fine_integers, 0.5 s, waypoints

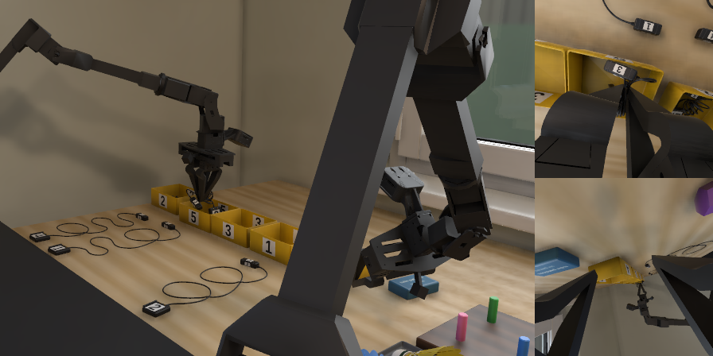R 487 -216 856, 9 76 -65, -99 15 3, 66. L 540 278 861, -4 2 -100, 2 100 2, 4. Camera -180 -715 1190, 66 72 -23, 74 -67 3
48738,-21630,85593,-15517,18291,7504,6600,54010,27757,86058,-269,-30976,-275,429

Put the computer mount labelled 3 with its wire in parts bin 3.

48735,-21610,85611,-15521,18281,7518,6600,54114,27733,86884,-979,-31014,-387,231
